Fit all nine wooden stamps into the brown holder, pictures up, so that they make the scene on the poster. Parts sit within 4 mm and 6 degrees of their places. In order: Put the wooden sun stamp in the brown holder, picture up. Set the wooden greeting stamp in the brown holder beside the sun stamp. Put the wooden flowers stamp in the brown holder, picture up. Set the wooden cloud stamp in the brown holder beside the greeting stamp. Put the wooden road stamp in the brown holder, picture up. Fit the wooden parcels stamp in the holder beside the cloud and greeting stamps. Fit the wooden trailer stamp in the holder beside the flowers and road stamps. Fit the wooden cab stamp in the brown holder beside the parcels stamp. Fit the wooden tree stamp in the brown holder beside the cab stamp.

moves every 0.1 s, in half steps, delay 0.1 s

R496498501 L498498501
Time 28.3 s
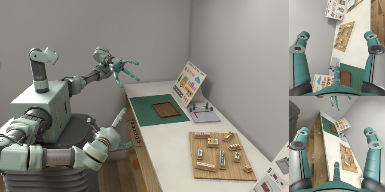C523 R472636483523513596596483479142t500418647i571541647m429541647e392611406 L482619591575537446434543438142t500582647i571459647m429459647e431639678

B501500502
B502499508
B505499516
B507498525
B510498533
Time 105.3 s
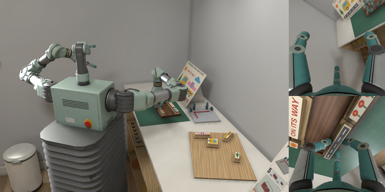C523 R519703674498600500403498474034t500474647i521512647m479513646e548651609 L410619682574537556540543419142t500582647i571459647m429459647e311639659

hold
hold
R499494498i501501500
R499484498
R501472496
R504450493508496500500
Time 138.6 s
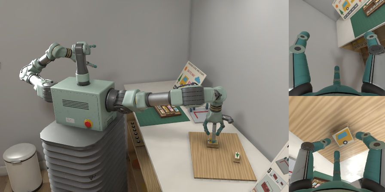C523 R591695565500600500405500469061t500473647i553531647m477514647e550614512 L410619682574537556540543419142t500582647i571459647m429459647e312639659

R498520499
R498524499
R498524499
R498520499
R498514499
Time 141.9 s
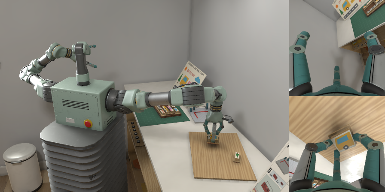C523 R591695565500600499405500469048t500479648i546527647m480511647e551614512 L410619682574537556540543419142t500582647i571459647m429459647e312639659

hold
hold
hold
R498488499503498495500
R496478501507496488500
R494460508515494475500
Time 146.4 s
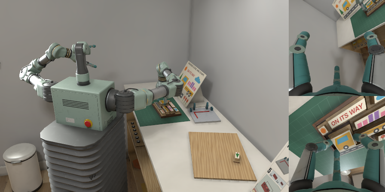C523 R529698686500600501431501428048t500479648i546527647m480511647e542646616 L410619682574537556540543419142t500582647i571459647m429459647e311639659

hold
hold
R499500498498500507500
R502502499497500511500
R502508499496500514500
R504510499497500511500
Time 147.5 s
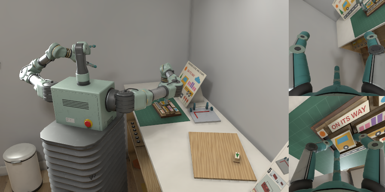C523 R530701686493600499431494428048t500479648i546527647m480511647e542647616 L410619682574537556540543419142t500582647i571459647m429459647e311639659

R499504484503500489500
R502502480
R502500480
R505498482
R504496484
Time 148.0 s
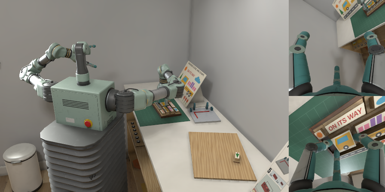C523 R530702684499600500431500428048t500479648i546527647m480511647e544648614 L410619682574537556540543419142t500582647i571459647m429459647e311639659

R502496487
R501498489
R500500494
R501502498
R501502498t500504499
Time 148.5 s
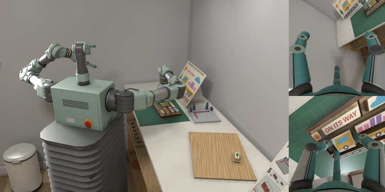C523 R531702682499600500431500428048t500479648i546527647m480511647e545648612 L410619682574537556540543419142t500582647i571459647m429459647e311639659

R503502497
R503500495
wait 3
Rt500499500i503502500m499501500
hold
Rt500499500i503502500
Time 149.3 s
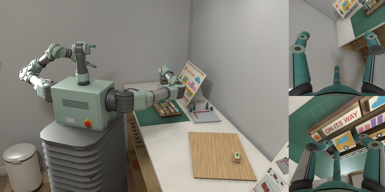C523 R531702682499600500431500428049t500480648i547528647m480511647e545649612 L410619682574537556540543419142t500582647i571459647m429459647e311639659

Rt500498500i504502500m499501500
Rm499501500
Ri504501500
Rt500498500m499501500
hold
Rm499501500
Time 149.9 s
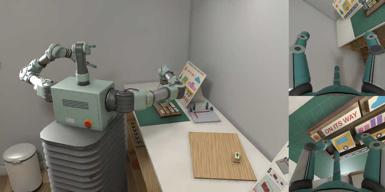C523 R531702682499600500431500428057t500476648i552531647m478512647e545649612 L410619682574537556540543419142t500582647i571459647m429459647e311639659

Rt500498500i500499500
Rm499501500
hold
Rt500498500i499498500m499501500
hold
R499496498i499498500
R499492498t500498499
R499484498i499499500
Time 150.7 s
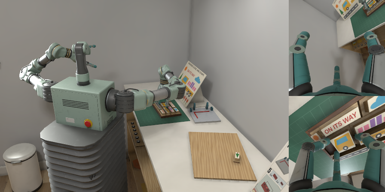C523 R531702681499600500430500428060t500472648i551530647m476514647e545649612 L410619682574537556540543419142t500582647i571459647m429459647e311639659

R499476498t500498500i499500500
R499470498t500498500i500501500
R499470498
R499476498t500500499i501500500
Rt500502500
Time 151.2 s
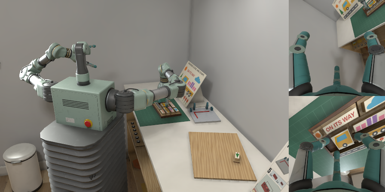C523 R531698682499600500431500428061t500469647i550530647m476514647e545646612 L410619682574537556540543419142t500582647i571459647m429459647e311639659

Rt500502500i501500500
Ri501500500
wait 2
R501492496506502498500t500498499i493496499m497502499
R501484496512504498500i490494499
R503472491522508497500i490494500
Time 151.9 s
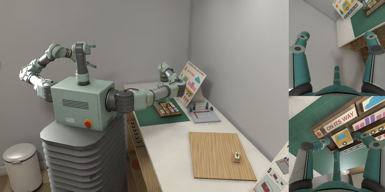C523 R531697682500600501430500428060t500471647i550529647m475514647e546645612 L410619682574537556540543419142t500582647i571459647m429459647e311639659

R508460485533512498500t500499500i489494500
R519446471545516497500i489494500
R531434457557518495500i490494500
R546426438563520494500i497498500
R559426419564522491500t500506499i495497499m508495498
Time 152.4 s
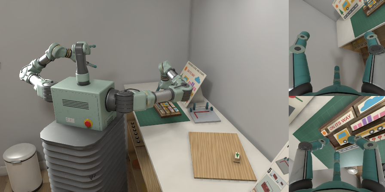C523 R534689679503597525425519437050t500469646i533519646m473516646e554648599 L410619682574537556540543419142t500582647i571459647m429459647e311639659

R573432403561522488500t500500501i498499500m500500501
R580440392556522485500t500499500i496498500
R586448382547524484500t500499500i499499500m499501500
R586456378540524482500t500499500i498499501m499501500
R587466372532526480500
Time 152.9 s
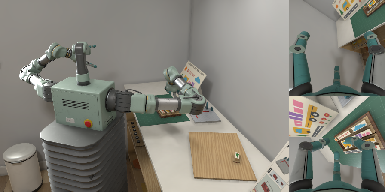C523 R549675661518577561420548464045t500470646i529517646m474515647e565650563 L410619682574537556540543419142t500582647i571459647m429459647e311639659

R587474367523526480500i498499500
R586480363513528481500
R588484361504528484500m499500500
R586490357497530489500
R586494355493530490500
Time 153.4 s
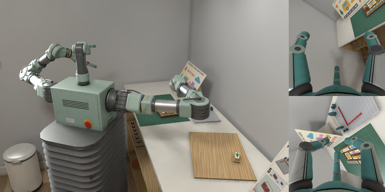C523 R568670634540562567423563488045t500470647i527516646m474515647e561635526 L410619682574537556540543419142t500582647i571459647m429459647e311639659

R583496354491530490500
R581496352491530490500
R580496350489530493500
R577498347488530495500
R573500346486530502500
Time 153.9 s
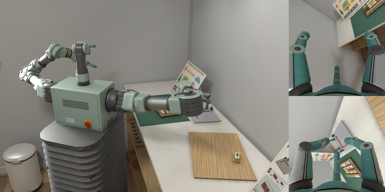C523 R586669603558562553426568500045t500470647i527516646m473515647e546620503 L410619682574537556540543419142t500582647i571459647m429459647e311639659

R571504347482530510500
R567508348479530519500
R563516349476530526500
R556522352476530532500
R550532353478528538500e487470504
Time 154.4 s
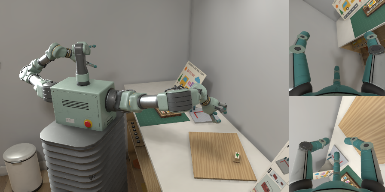C523 R601671571561573531422562508045t500470647i527516646m473515647e533609493 L410619682574537556540543419142t500582647i571459647m429459647e312639659

R545540357480528546500
R539550365484528551500
R532560378486528557500
R526566392488528558500
R521566416490526557500
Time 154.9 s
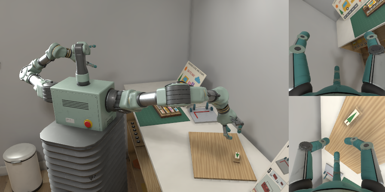C523 R610681541538592510409536518045t500470647i527516646m473515647e534606495 L410619682574537556540543419142t500582647i571459647m429459647e312639659

R515562439491522553500
R509554462494518543500
R504544478495514533500
R501534489
R498524494
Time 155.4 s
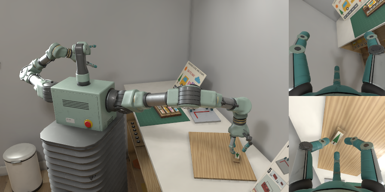C523 R612694529504600501405503532045t500469647i527516646m473515647e547613506 L410619682574537556540543419142t500582647i571459647m429459647e312639659

R497514497499502502500
hold
hold
hold
hold
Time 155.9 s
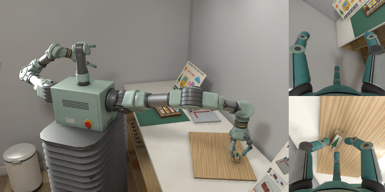C523 R612698528500600500406500534045t500469647i527516646m473515647e549616508 L410619682574537556540543419142t500582647i571459647m429459647e311639659

hold
hold
hold
R496494501
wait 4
R498506499t500505500i493496500m507496500
R496514501i491495500m509495500
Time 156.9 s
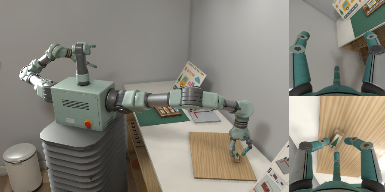C523 R612698528500600500406500534045t500469647i527516646m473515647e549616508 L410619682574537556540543419142t500582647i571459647m429459647e312639659

R496520501t500505500i496498500m505497500
R498518501t500505500i496498500m504498500
R498510499t500505500
Rt500503499i496497499m505497498
Rt500502499i496497498
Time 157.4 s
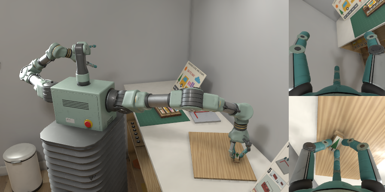C523 R612701529500600500406500534028t500477647i519511647m481511647e549617508 L410619682574537556540543419142t500582647i571459647m429459647e312639659

Rt500503499i496497499m504497499
R499490498i498498499m502498500
R499482498
R499466498
R498456499
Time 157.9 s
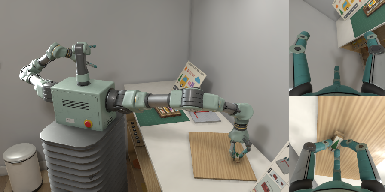C523 R612701528500600500406500534023t500478647i516510646m484510646e549617508 L410619682574537556540543419142t500582647i571459647m429459647e312639659

R496456499
R496466499e495490497
R498478499i500498500m500497499e497498497
hold
hold
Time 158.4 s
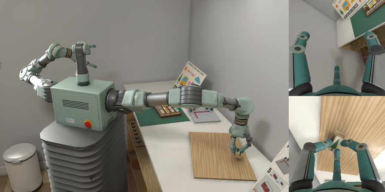C523 R612694528500600500406500534023t500478647i516510646m484510646e548614508 L410619682574537556540543419142t500582647i571459647m429459647e312639659

hold
hold
R496490499503496495500
R496484501503490489500
R493470504508480477500
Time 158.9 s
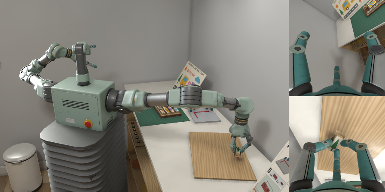C523 R612693528501600501406501533024t500478647i516510646m484509646e548614507 L410619682574537556540543419142t500582647i571459647m429459647e312639659

R491460511510472466500
R487450527513464454500
R483446547515458445500
R478448571514454442500
R473454592516454441500e444502446
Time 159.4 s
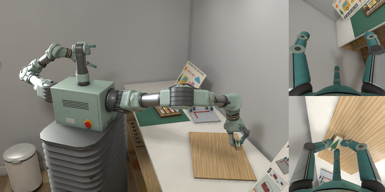C523 R611685534528595511404526512024t500478647i516510646m484509646e537609496 L410619682574537556540543419142t500582647i571459647m429459647e311639659

R467462612514454443500e463512459
R463470626515454447500
R457476634515454452500
R452482640514456458500
R447486643514456462500
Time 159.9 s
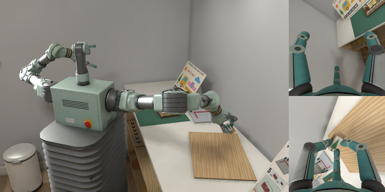C523 R605678559554577533422561487024t500478647i516510646m484509646e529611488 L410619682574537556540543419142t500582647i571459647m429459647e312639659

R444488646513456467500
R440490648509456474500
R438492648505456482500
R434494647500456487500
R430496649499456490500
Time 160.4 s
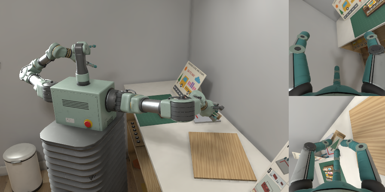C523 R595676587555564553441575472024t500478647i516510646m484509646e537621492 L410619682574537556540543419142t500582647i571459647m429459647e312639659

R425496646498458492500
R422496645496458495500
R422496643493458496500
R421498639489458497500
R421498634484458501500
